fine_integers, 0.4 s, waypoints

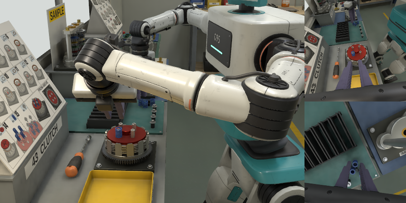R 326 -354 46, 0 0 -100, -73 -68 0, 28. L 451 158 196, -15 -69 -71, -98 20 0, 20. Base. Camera 484 970 549, -14 -92 -37, -99 15 0
32618,-35411,4575,-28830,12470,8,2763,45107,15755,19611,15516,-19061,6382,1991,0,0,0

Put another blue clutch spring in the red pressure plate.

32643,-35457,2691,-28806,12468,2,2763,45120,15744,19605,15516,-19059,6381,1991,0,0,0
